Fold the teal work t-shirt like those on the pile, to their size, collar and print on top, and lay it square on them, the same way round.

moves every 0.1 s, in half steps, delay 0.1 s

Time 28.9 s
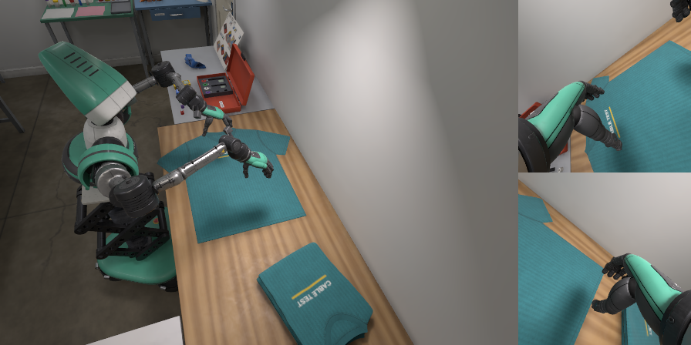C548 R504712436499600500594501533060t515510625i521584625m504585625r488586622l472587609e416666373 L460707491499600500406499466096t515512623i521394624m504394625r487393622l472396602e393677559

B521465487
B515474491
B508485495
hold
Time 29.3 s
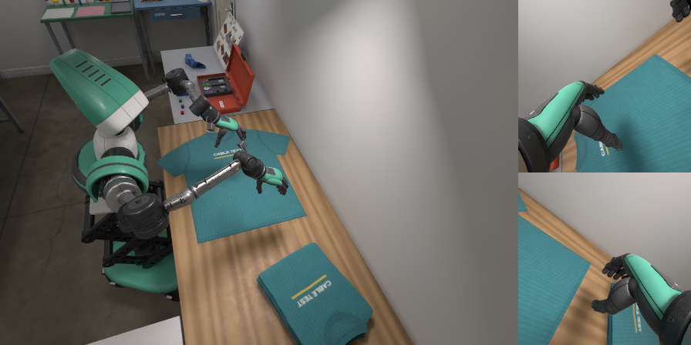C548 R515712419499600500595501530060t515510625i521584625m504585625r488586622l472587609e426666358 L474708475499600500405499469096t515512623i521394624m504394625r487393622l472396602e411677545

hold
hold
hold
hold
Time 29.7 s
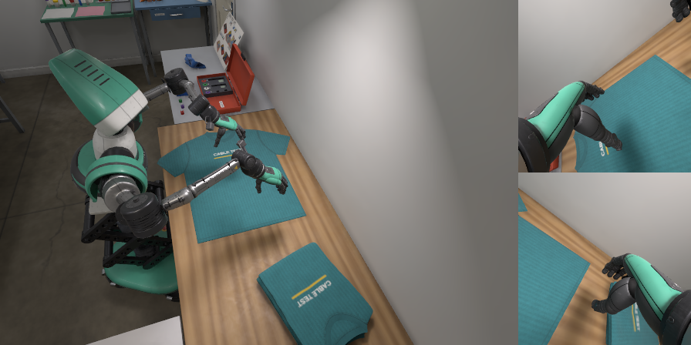C548 R514711420500600500595500530060t515510625i521584625m504585625r488586622l472587609e427666357 L473707476500600499405500469096t515512623i521394624m504394625r487393622l472396602e412677543

hold
hold
hold
hold
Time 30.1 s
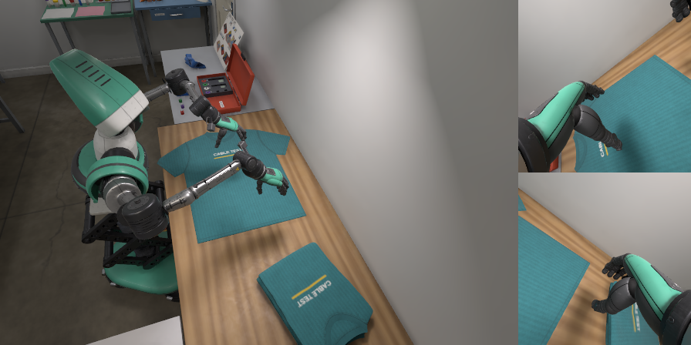C548 R515711419500600500595501530060t515510625i521584625m504585625r488586622l472587609e427666357 L473707475499600500405499469096t515512623i521394624m504394625r487393622l472396602e412677543

hold
R503506501 L504502517t500498500i500501500m500501500r500501500l500501500
R505512504 L507502536t500493502i500503501m500502500r500503500l500502501
R506516506 L508502550t500496501m500503500
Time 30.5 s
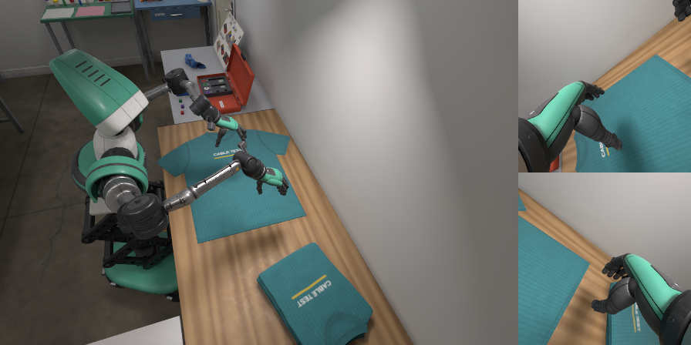C548 R515712419500600500595500530060t515510625i521584625m504585625r488586622l472587609e427666357 L474707478499600500405499470096t515511623i521395624m504394625r487394622l472397603e411677544

R507518507 L510504553t500499501i500502501m500503500r500503500l500503502
R509520506 L510508556l500502501
R509522506 L509510558t500499500i500502500m500503500r500502500l500499500
R509524506 L510510565t500495501m500501500l500501500
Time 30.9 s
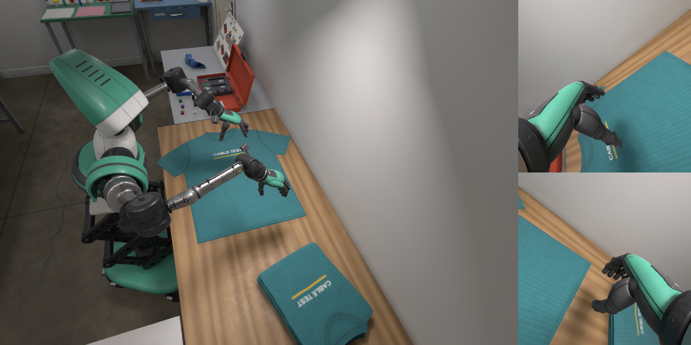C548 R517717421499600500595501530060t515510625i521584625m504585625r488586622l472587609e429666358 L476709489500600499405499469096t515508624i521398625m504397625r488397622l472399604e408680552

R509524506 L512512566t500498500m500502500r500502500l500498499e473510536
R510526505 L511516569t500498500i500501500r500502500l500502501e472508534
R512528507 L512520571t500494501i500504501m500503500r500503500l500502502
R513530509 L511522573t500499500i500502500m500501500l500501501
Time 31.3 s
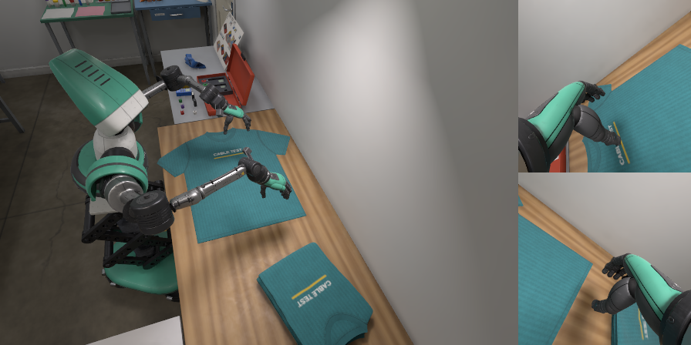C548 R519722422499600500595501530060t515510625i521584625m504585625r488586622l472587609e431667360 L479712504499600499405499469090t515505625i521400625m504399625r488400622l472399604e402683560

R513528509 L511522573502500499500t500494501i500504501m500502500r500503500l500503502
R511530510 L511526573t500502499i500500499m500502500l500502501
R511530510 L509528573t500498500i500501500r500503500l500503501
R513530509 L509530573t500490501i500505501m500504500
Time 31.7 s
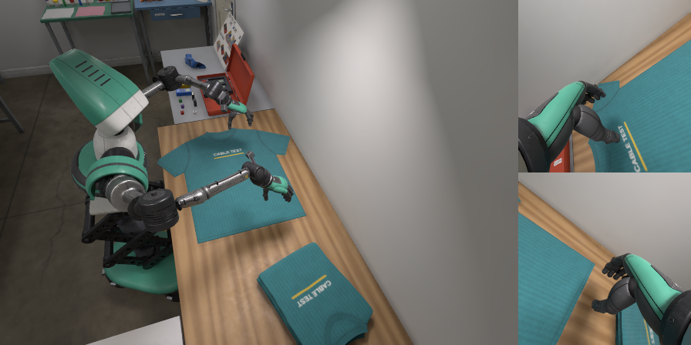C548 R522728424499600500595501530060t515510625i521584625m504585625r488586622l472587609e434668363 L481717518500600500405500470083t515500625i521403626m504401625r488402622l472402606e396687567

R514530507 L509530573t500499499i500503500r500502500l500501501e470514524
R513530509 L509532573t500497500i500503500m500502500e471512521
R513532509 L509534570t499505499i500498499m500502500r500502500l500499500e476516518
R513530509 L508534568t500501500i500499500m500501500r500502500e475516516
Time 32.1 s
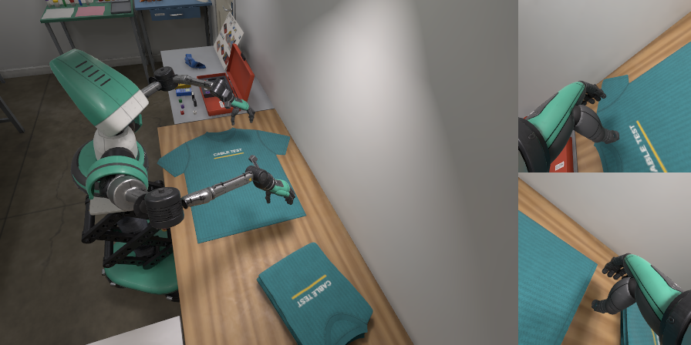C548 R525736426499600500595501530060t515510625i521584625m504585625r488586622l472587609e437669366 L484724535500600500405500470076t515497625i521407626m504405625r488405621l472405607e389691572

R512532507 L504536566t500493500i500502500m500503500r500503500l500502501
R513528509 L506532565t500500499i500501500
R512530507 L504540562t500498500i500502500r500503500l500502501
R511528510 L504540559t500489500i500507500m500505500
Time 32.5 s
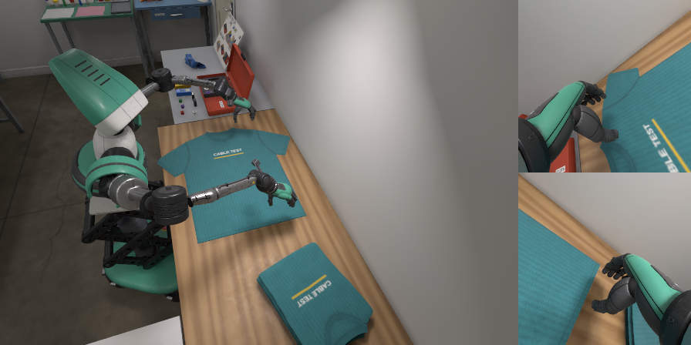C548 R528743428499600500595501530060t515510625i521584625m504585625r488586622l472587609e440671369 L486732550500600499405500470073t515495625i521407626m504408625r488408621l472407608e384695576

R512528507 L503542557t500499500i500503500m500503500r500503500l500502501
R510526508 L503544553t500501500i500499500m500501500
R510524508 L502544548t500497500i500502500m500503500r500503500l500502501
R509524506 L502544544t500501500i500502500m500502500
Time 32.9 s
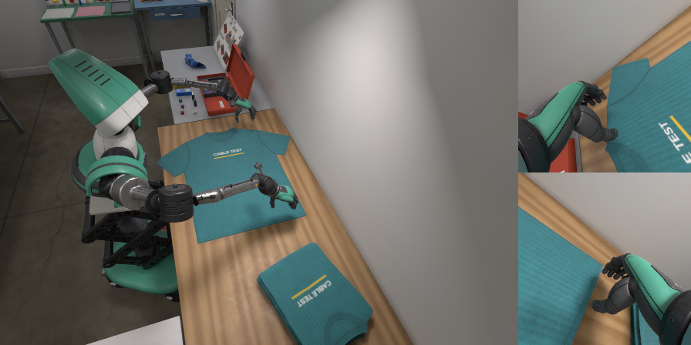C548 R530749430499600500595501530060t515510625i521584625m504585625r488586622l472587609e443673373 L487741561500600499405500470068t515493625i521410626m504411625r488411621l472409609e381699577

R509524506 L503544541i500500499m500503500r500502500l500502501
R509520506 L500542538t500502500i500499500m499500500l500502500
R508518505 L500538533t500495500i500501500m500501500r500503500l500503500e497506502
R507516503 L501534531t500500499i500503500m500502500l500500499
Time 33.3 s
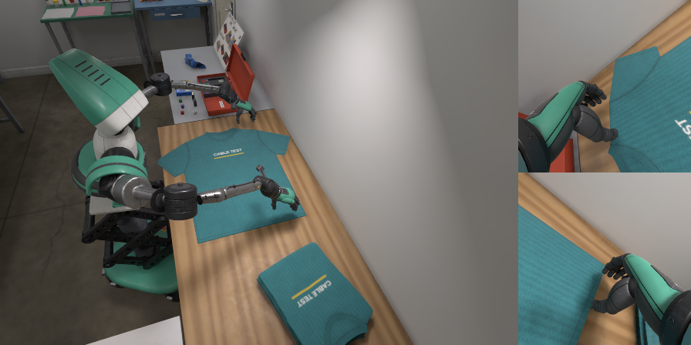C548 R532753431499600500595501530060t515510625i521584625m504585625r488586622l472587609e446675376 L487751570500600499405500469065t515492625i521411625m504413625r488413621l473413610e379702578

R505514504 L500528526t500497500l499499499
R504506502 L500518514t501487499i500509500m500506500l499497499
Lt500499500i500501500m500501500
R499500498 Lt500503500i500501500
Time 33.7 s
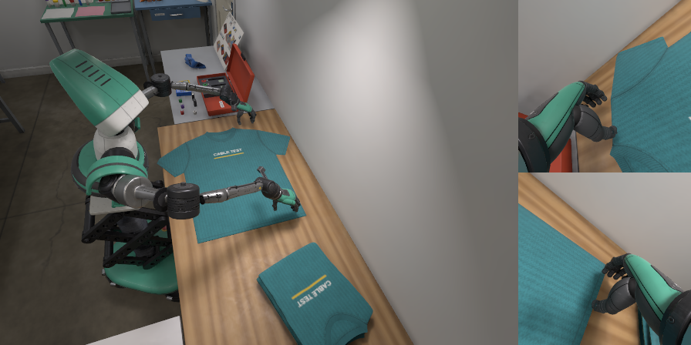C548 R533756432499600500595501530060t515510625i521584625m504585625r488586622l472587609e447676377 L488756575500600499405500469052t516484624i521417625m504417625r488415621l473416611e379704578

Li500497500
Li500499500
L500498500501500502500
R500502500 L499502498
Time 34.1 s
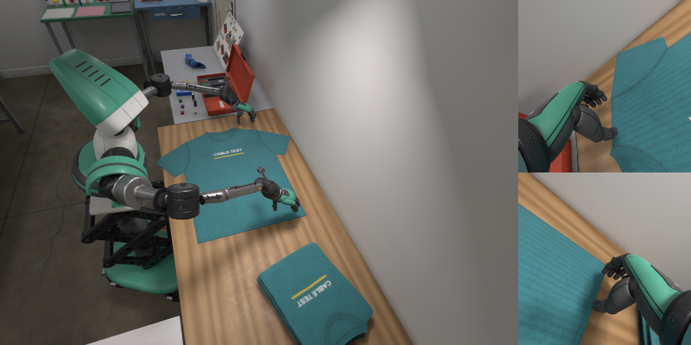C548 R533756432499600500595501530060t515510625i521584625m504585625r488586622l472587609e447676377 L488756575500600499405500469059t515490625i521416625m504416625r488415621l473416611e379704578

R500508500 L501508497
R500516500501498497500 L501516497
R500520500 L501520497
R500522500500500500500 L501522497
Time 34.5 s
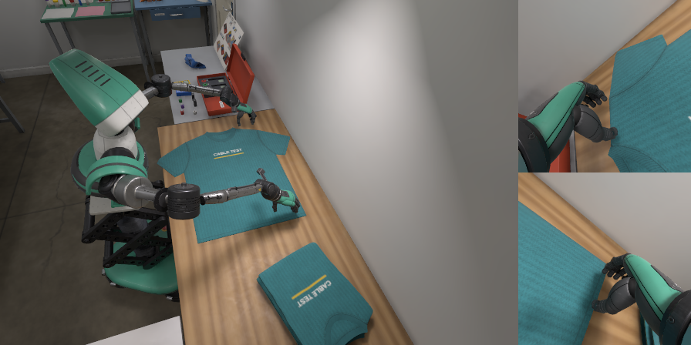C548 R533759432501600500595500531060t515510625i521584625m504585625r488586622l472587609e447677377 L488759574500600500405499469060t515490625i521416625m504416625r488415621l473416611e380704578

R501522502 L502524496
R501524502 L501526494
R500526500 L501526494
R500526500 L501524494502500499500
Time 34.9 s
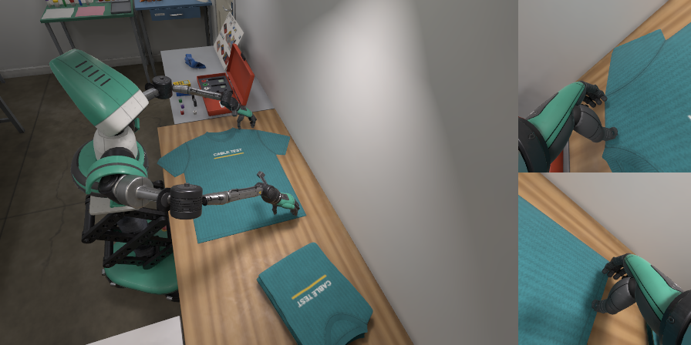C548 R534764432500600500595500531060t515510625i521584625m504585625r488586622l472587609e448679379 L488764573500600500405499469060t515490625i521416625m504416625r488415621l473416611e380706577

R502522499 L502524496
R502518499 L502522496
R500518500 L501518497
R500512500 L499510498
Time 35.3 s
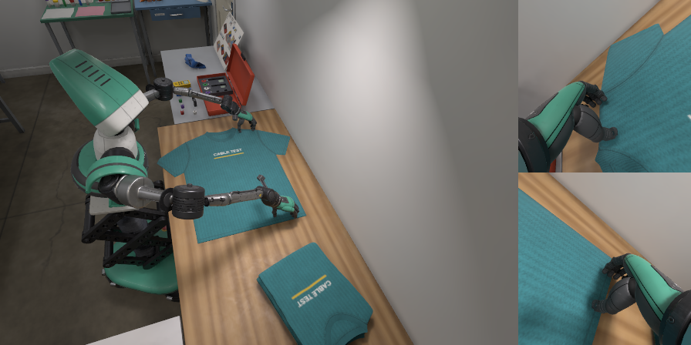C548 R534769432500600500595500531060t515510625i521584625m504585625r488586622l472587609e450681380 L489769572500600500405500469060t515490625i521416625m504416625r488415621l473416611e381708576

hold
R499500498 L500500500
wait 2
R500504500 L499504498
R500506500 L499506498
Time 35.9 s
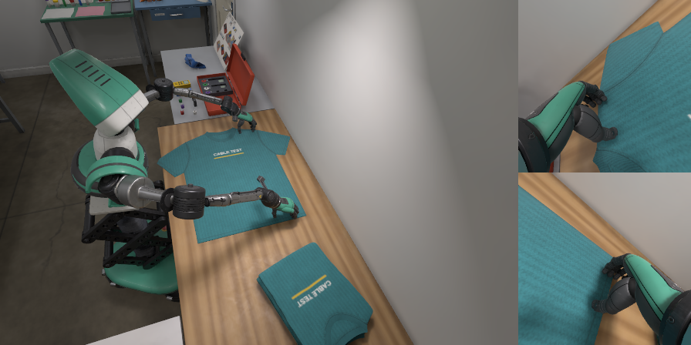C548 R534770432500600500595500531060t515510625i521584625m504585625r488586622l472587609e450682381 L489770572500600500405500469060t515490625i521416625m504416625r488415621l473416611e381709576

L500504500
hold
hold
R498500501
hold
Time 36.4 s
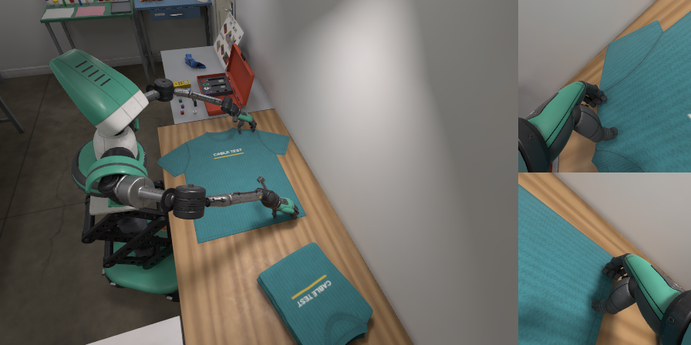C548 R534771432500600500595500531060t515510625i521584625m504585625r488586622l472587609e450683381 L489771572500600500405500469060t515490625i521416625m504416625r488415621l473416611e381709576

hold
R500502500 L500504500
R500506500 L500506500
hold
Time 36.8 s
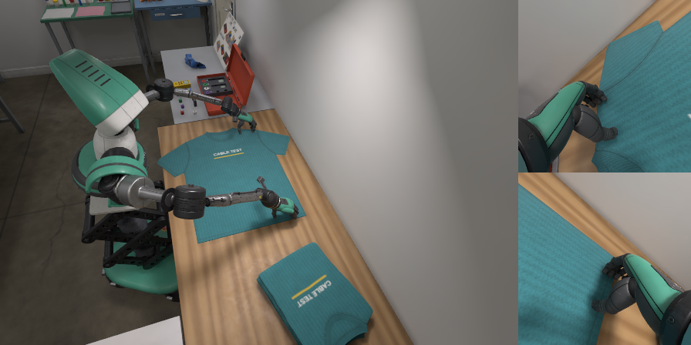C548 R534771432500600500595500531060t515510625i521584625m504585625r488586622l472587609e450683381 L489771572500600500405500469060t515490625i521416625m504416625r488415621l473416611e382709576

Rt500499499
Ri500501500 L499500498
hold
R499502498
R499506498 L500504500
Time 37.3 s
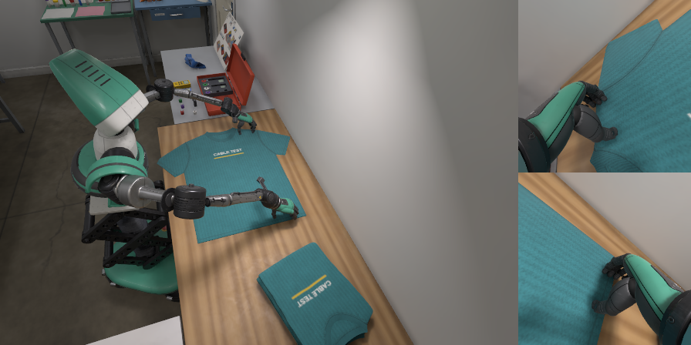C548 R534772432500600500595500531060t515509624i521584625m504584625r488586622l472587609e450683381 L489772572500600500405500469060t515490625i521416625m504416625r488415621l473416611e382710576

R500508500 L500506500
R500508500500500500500 L500506500
Lt500501500
Rt500501501
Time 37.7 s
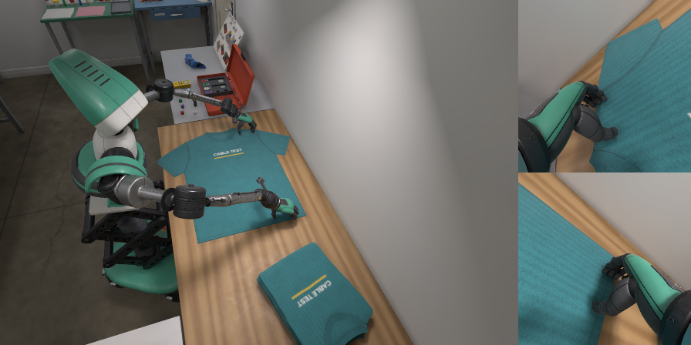C548 R534772432501600500595499531060t515509624i521584625m504584625r488586622l472587609e450683381 L489773572500600500405500469060t515490625i521415625m504416625r488415621l473416611e382710576

Rm500501501
Rt500503501i500499501m500498501r500497500l500498500 Lt500499500i500502500m500502500r500502500l499496499
Rt500506500i500497500m500499500r500493500l500494500 Lt500495500i500503500r500506500l499501499
Rt501513499i500493500m500497500 Lt500488499i500506500m500503500l499503499
Rt501520497i500490499m500495499 Lt501483498i500508499m500504499
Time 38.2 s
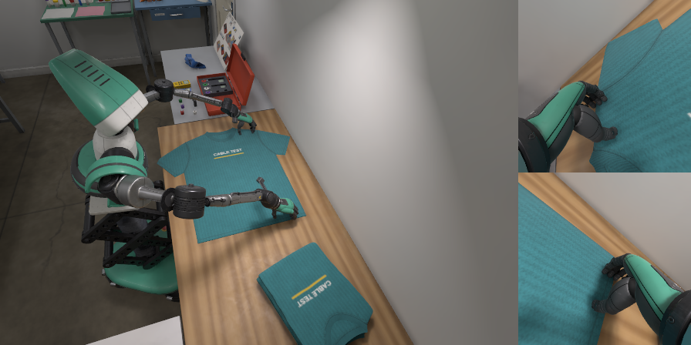C548 R534772432501600500595499531057t515511625i521583626m504583625r488581622l472583609e450683381 L489773572500600500405500469057t515489625i521417625m504417625r488419621l473417611e382710576

Rt502523496i500488499m500493499r500497500l500497500 Lt501483497i500509499m500505499r500503500l500503498
Rt501515498m500493500r500495500l500495500 Lt501489498i500508499m500506499r500505500l500504499
Rt500505499m500494500r500492500l500492500 Lt500497500i500505500m500505500r500506500l500506499
Rt499497501i500496500m500495500r500492500l500492500 Lt499502501r500506500l500505500
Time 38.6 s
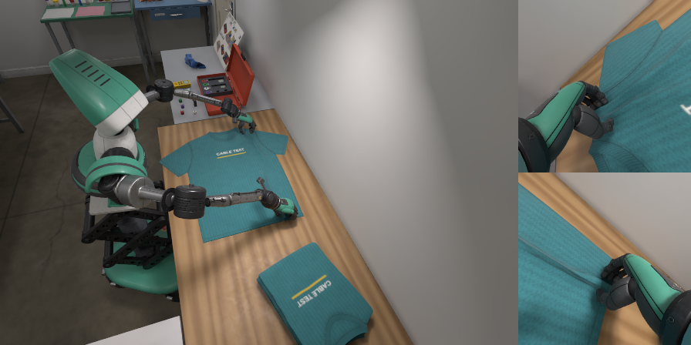C548 R534772432501600500595499531026t516532622i521572625m504576624r488576622l472578609e450683381 L489773572500600500405500469032t516472622i521426624m504423624r488424622l473422609e382710576

Rt499495501r500493500l500493500 Lt499504502m500502501r500505500l500505500
Rt499495502i500499501m500498501 Lm500502501
Rt499494502i500501501m500501501r500501500l500501501 Lt500504501i500500501m500500501r499500500l499500500
Rt499490502i500505501m500504501r500507500l500507501 Lt500507501i500497501m500497501r499495500l500495500
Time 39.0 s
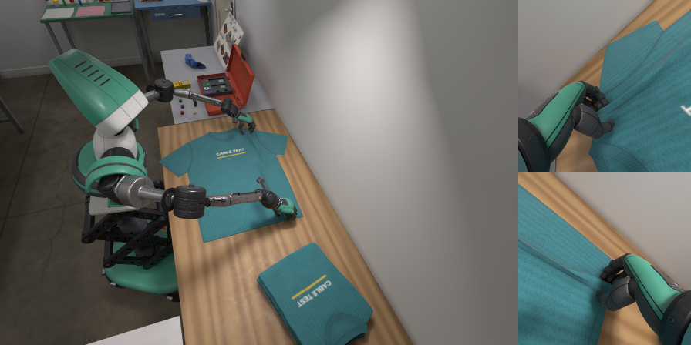C548 R534772432501600500595499531027t516529623i521570625m504572624r488568622l472570609e450683381 L489773572500600500405501469033t515474624i521427625m504426625r488429622l473428609e382710576

Rt500488501i500508500m500506500r500510500l501509500 Lt500510500i500495500m500496500r500492500l500492500
Rt500489500i500508500m500506500l501508499 Lt500509500i500495500m500496500
Rt500490500i500507500m500505500 Lt500507500i500496500m500497500l500496500
R499508498t500492500i500505500l500502500 Lt500505500i500497500
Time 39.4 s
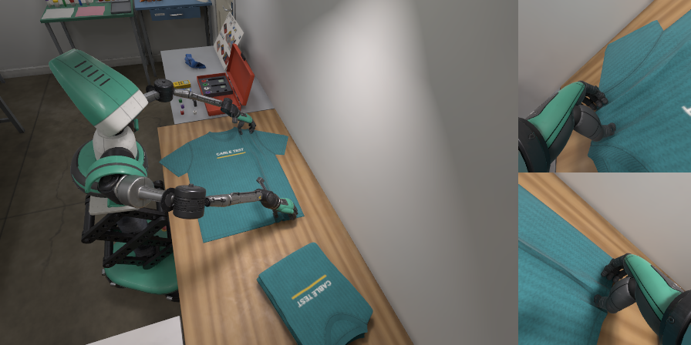C548 R534772432501600500595499531043t515519624i521576625m504577625r488577622l473579609e450683381 L489773572500600500405500469045t515483624i521423625m504423625r488422622l472420609e382710576

Rm500502501 Lm500498500
Rt500496501
Rt500501501i500499501m500499501r500498500l500498500 Lt500498500i500502500m500502500r500502500l500502500
Rt500506500i500498500r500496500l500496500 Lt500492500i500503500m500502500r500505500l500505500
Rt501517497i500492499m500497499l500496500 Lt501482498i500508499m500504499
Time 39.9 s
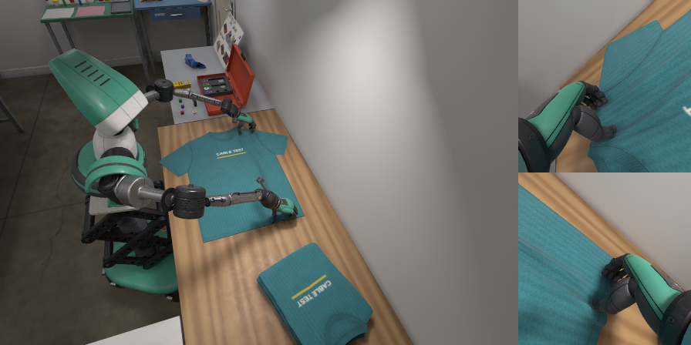C548 R534772432501600500595499531050t515514625i521579626m504578625r488577622l473580609e450683381 L488773572500600500405500469048t515485624i521422625m504422625r488423622l472420609e382710576

Rt502528494i500487498m500494498l500497500 Lt502475495i500512498m500506499l500504500
Rt502529492i500485497m500492498r500497500l500497500 Lt502479495i500512498m500507499r500504500l500504500
Rt501518495i500488498m500493499r500495500l500495500 Lt501490497i500508499m500506499r500505500l500505500
Rt500503500i500494499m500495500r500493500l500494500 Lt499501501i500503500m500504500r500506500l500506500
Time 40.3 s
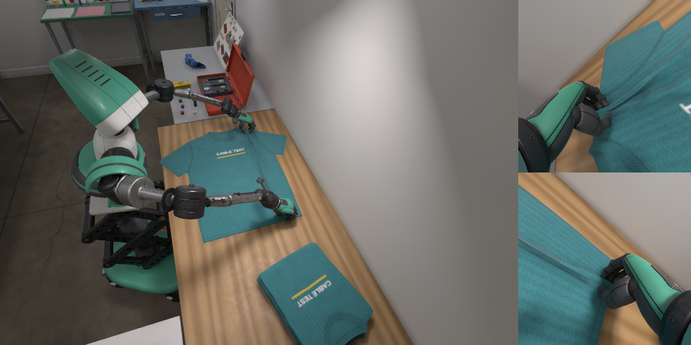C548 R534772432501600500595499531012t517542618i521566623m504571623r488573622l473575609e450683381 L489773572500600500405500469015t517461620i521433623m504429624r488428622l472426609e382710576

Rt499495503i500498501m500497501r500494500l500494500 Lt499505503i500501501r500505500l500505500
Rt499491504i500502501m500500501r500498500l500498500 Lt499507503i500499501m500500501r500502500l500502500
Rt499485505i500506502m500503502r500502500l500502500 Lt499511502i500496501m500498501r500497500l500497500
Rt499483504i500508502m500504502r500505500l500505500 Lt499512502i500494501m500497501r500495500l500495500
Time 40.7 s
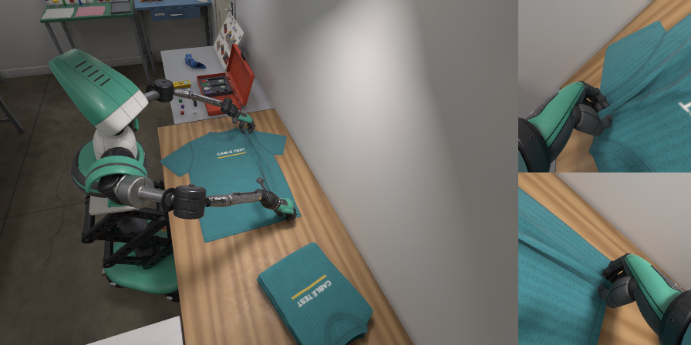C548 R534772432501600500595499531012t516538621i521563624m504567623r488567622l472569609e450683381 L489773572500600500405500469018t516466622i521435624m504432624r488433622l472431609e382710576

Rt499485503i500508502m500505502 Lt499511502i500494501m500497501
Rt499487501i500507501 Lt499509501i500495501m500497501
Rt499490501m500503501 Lt500507501i500496501
Rt500492501i501504501 Lm500498501
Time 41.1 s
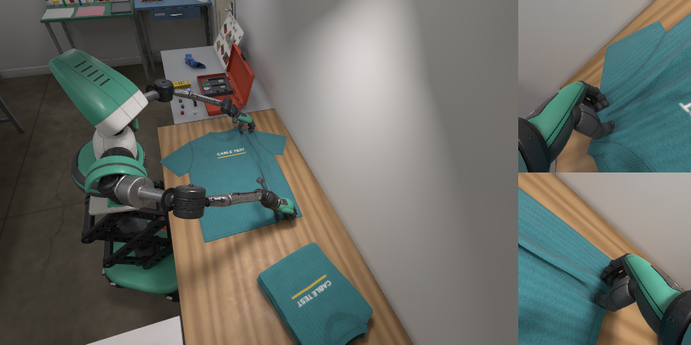C548 R534772432501600500595499531033t515523624i521571625m504571625r488572622l472574609e450683381 L488773572500600500405500469034t515478624i521429625m504429625r488428622l472427609e382710576

Rt500499500i501499500m500499500r500498500l500498500 Lt500499501i500500501m500501501r500502500l500501500
Rt501508499i500497499r500495500l500494500 Lt501492499i500502500m500502500r500505500l500505500
Rt501516497i500492498m500496499 Lt501484497i500507499m500504499r500505500
Rt502523495i499489498m500495499 Lt502480495i500510498m500506498r500505500l501506500
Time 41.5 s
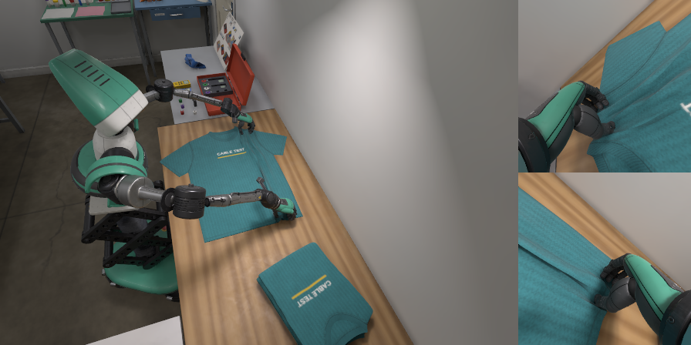C548 R534772432501600500595499531032t515523624i521570625m504571625r488569622l472570609e450683381 L488772572500600500405500469031t515476624i521429626m504430626r488431622l472429609e382710576

Rt502523493i500489497m500494498r500498500 Li500509498
Rt502518494i500490498m500494499r500497500l500498500 Lm500504499r500503500l500503500
Rt501507498i500494499r500495500l500496500 Lt500499500r500504500l500503500
Rt500498502i500498501m500498501l500496500 Lt499503502i500500501m500501501
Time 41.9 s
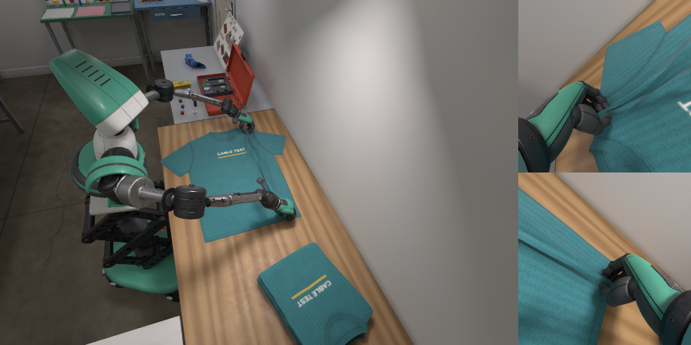C548 R534772432501600500595499531002t517545619i521561623m504564623r488565622l472567609e450683381 L489773572500600500405500469009t517460621i521438624m504435624r488436622l472434609e382710576

Rr500496500l500496500 Lt499500501i500502500m500501501l500502500
Rt499496502m500499501r500497500l500496500 Lm500502500r500502500l500502500
Rt499499501i500498500m500498501r500497500 Lt500492498i500505499m500504499r500502500l500503500
Rt499498501r500497500l500497500 Lt500494498r500503500
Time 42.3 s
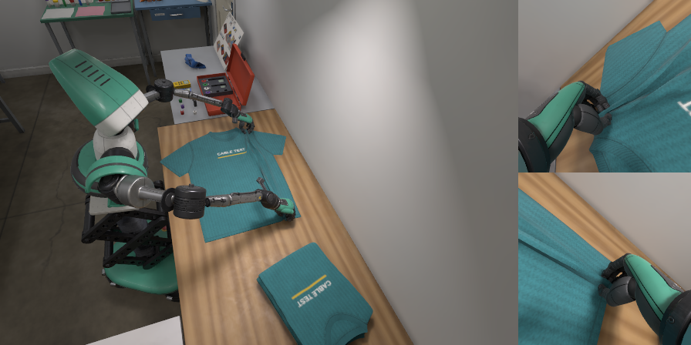C548 R534772432501600500595499531005t516541621i521560624m504562624r488560622l472562609e450683381 L489773572500600500405500469009t516462622i521439624m504437624r488439622l472437609e382710576

Rt500505499i500496499m500498500 Lt501487495i500508498m500505499
Rt501508497i500494498m500497499r500498500 Lt501489495i500508497m500504499r500502500l500502500
Rt502515494i499490497m500495499l500499500 Lt502482492i499512496m500506498
Rt501515493m500495498r500499500l500499500 Lm500506498r500502500
Rt503523488i499485494m500493497r500499500l500498500 Lt503478489i499515495m500507498l500501500
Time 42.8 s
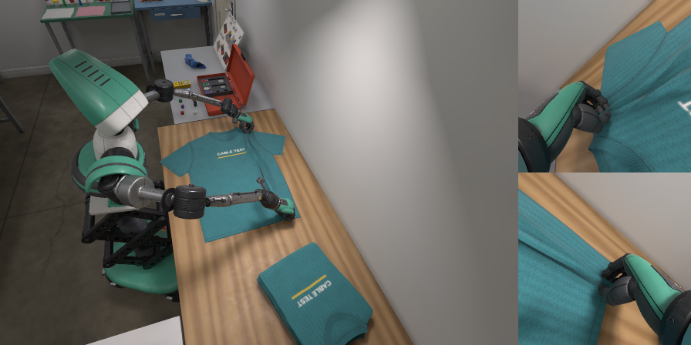C548 R534772432501600500595499531001t516542621i521559624m504559624r488557622l472560609e450683381 L488773572500600500405500469000t516456620i521442624m504441624r488442622l472440609e382710576

Rt503525487i499484494m500493497r500498500 Lt503476487i499517493m500508497r500502500l500502500
Rt503525486i499483493 L501502502t504475487m500509497r500502500
Rt503526486m500493498l501499500 Li499518493r500502500l500503500
Ri500482493r500499500l501499500 Lm501509497
Rt504527486i501481493m501492497r500499500 Lt504474486i501520492r500502500
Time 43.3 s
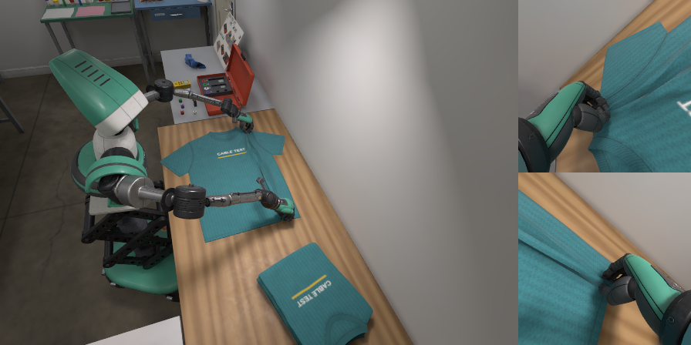C548 R534772432501600500595499531000t515543621i519559624m504557624r488555622l472557609e450683381 L488773572500600500405500469000t515455621i519441625m503442624r488445622l472443609e382710576

Rr500498500l500498500 Lm501509496l500501500
Rt504528485i500480492 Lm501510496r500502500l500501500
Rm500491497r500498500l500498500 Lt503473485i497520492l500502500
hold
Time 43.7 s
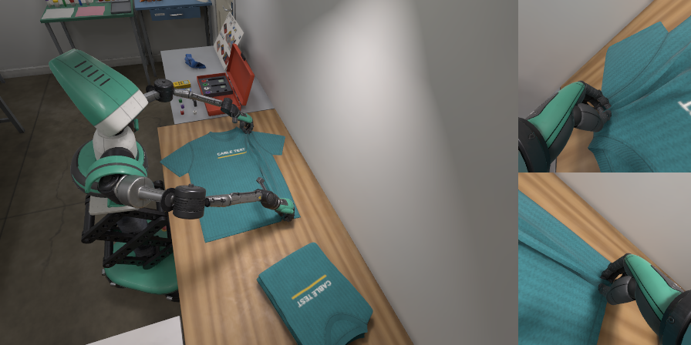C548 R534772432501600500595499531000t516543622i520559625m504557624r488554622l473556609e450683381 L488773572500600500405500469000t518455621i523442625m504443625r488447622l472445609e382710576

Rm500491496 Lr500501500
Ri501479492m501491496 Li501521491m500509496
Lt504473485
Rt504529484l500499500
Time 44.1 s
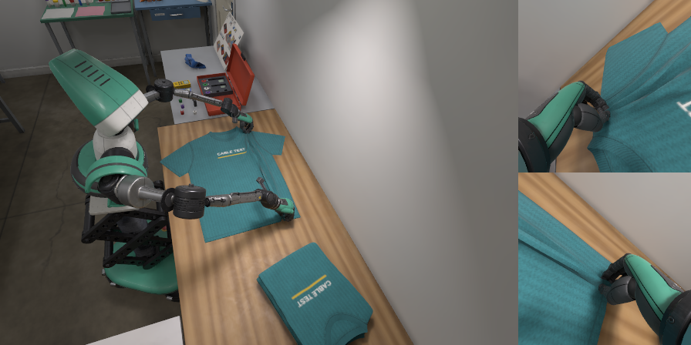C548 R534772432501600500595499531000t516543622i520558625m504556624r488553622l473555609e450683381 L489773572500600500405500469000t515455621i517441625m504445624r488448622l472446609e382710576

Rr500499500
Rm500491496
Rt504529484 Li503522491
hold
R499502498 L501498502m501509496r500501500l500501500
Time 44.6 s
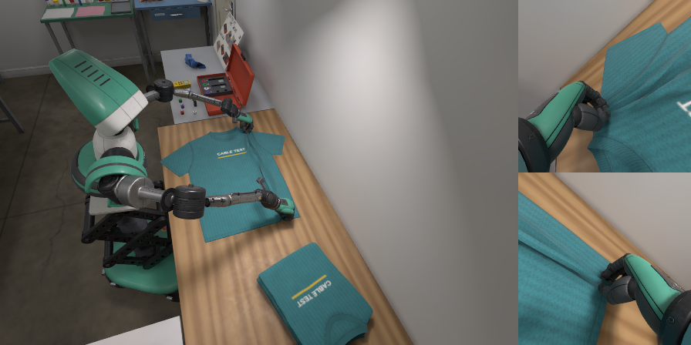C548 R534772432501600500595499531000t516543622i522558625m504556625r488552622l473554609e450683381 L489773572500600500405500469000t516455621i518441625m504445624r488448622l472446609e382710576

R501492497i498479491m501491496r500499500l500499500 L501488502t502473485
R502480499t504529484 L501476502t501473485m501507497e499486503
R502468499499500503500 L501466502r500501500l500501500e502478503
R501462497 L501462502i495523490e499482503
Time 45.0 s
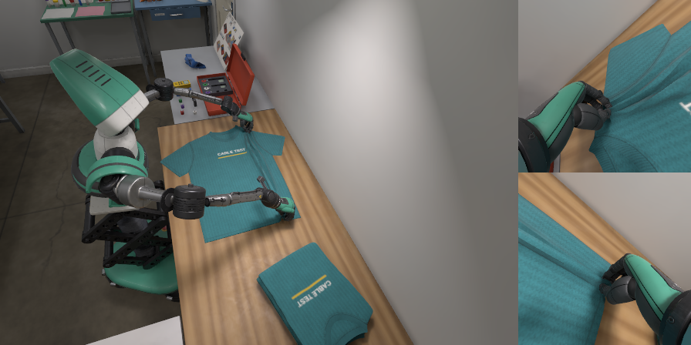C548 R534769432500600500595500531000t514544621i517559626m503556625r488551622l473553609e450682380 L489769573500600500405500469000t519452621i525441626m504448623r488449622l472447609e381709576

R501460497501502497500m501490495 L501460502r500501500
R499460498501502494500 L501456502501500497500i496524490l500501500
R500456500503500493500 L501454502502500492500
R500454500502500492500 L501454502503500491500t502475485m500506497
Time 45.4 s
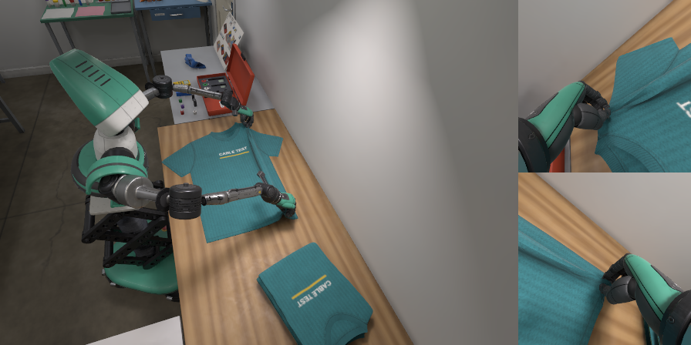C548 R534762431502600500595498530000t514545622i517559626m503556625r488551622l473553609e448678378 L489762573501600501405501469000t518452621i519440626m504449623r488450622l472448610e381705577

R502454499503500491500 L503452501503500491500t501474485m500506497r500501500
R503454501503500491500 L503452501503500491500
R504454502503500491500 L503452501503500491500
R506452501503500491500 L504454502503500491500
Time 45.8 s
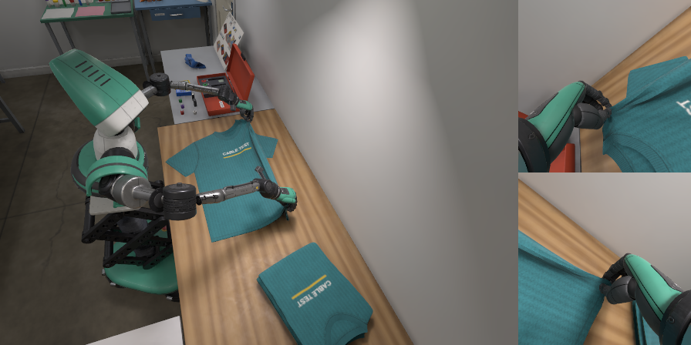C548 R535751432509600503595490530000t514545622i517559626m503556625r488551622l473553609e445674375 L490750573509600503405510470000t520451621i524441627m504451623r488451622l472449609e378703578

R504454502503500491500 L504454502503500491500i495525489
R504456502502500492500 L506456501503500491500
R506460501502500492500 L506458501502500492500
R506462501502500492500 L504462502502500492500l500501500
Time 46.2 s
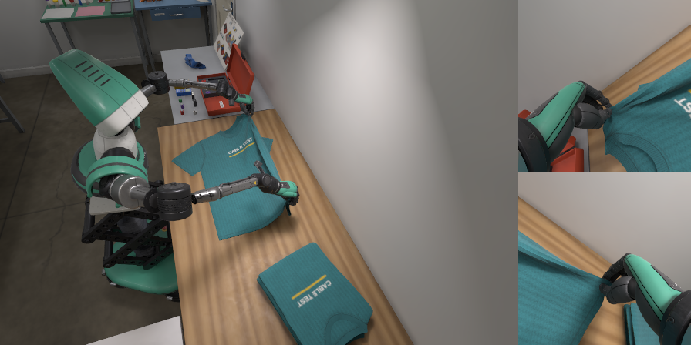C548 R536741432516599505594483530000t514545622i517559626m503556625r488551622l473553609e443671373 L491741574516599506406517470000t520451621i524441627m504451623r488451622l472449609e376701579

R506464501503500493500 L504464502502500492500e497486502
R506468501503500493500 L504468502503500493500
R506472501503500493500 L503472501501500494500
R503482501 L502482499
